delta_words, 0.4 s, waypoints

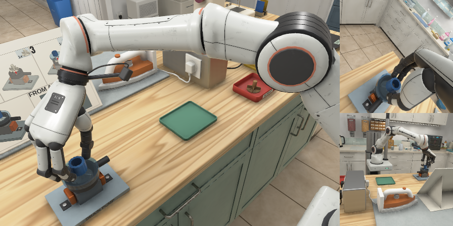R -232 488 412, -1 100 1, -43 0 -90, 44, tips 22 33 177, 34 99 178, 9 99 178, -14 57 94, -30 56 84. Base. Camera 617, -1 64 77, 100 2 0

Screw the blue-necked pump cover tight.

R down 1 near 1 ccw 18 tipright 1 close 15t500507500i500494500m500494500r500500499l500500500 B500500500
